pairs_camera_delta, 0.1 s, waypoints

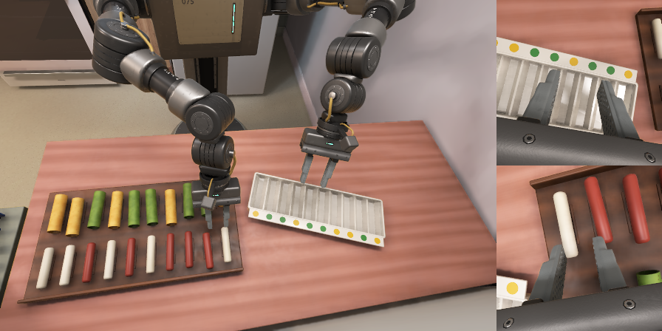R -78 146 644, -2 85 52, -98 8 -16, 30. L 164 36 626, -19 89 42, -98 -21 0, 41. Base. Camera 725, 10 -49 -87

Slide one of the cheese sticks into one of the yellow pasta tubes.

R: position x=+18 y=+15 z=+16 rotation rx=-0.5 ry=+0.1 rz=-0.2 | L: position x=+0 y=+1 z=+0 rotation rx=+0.1 ry=-0.1 rz=-0.8 | base forward=+0 left=+0 turn_left=+0.0
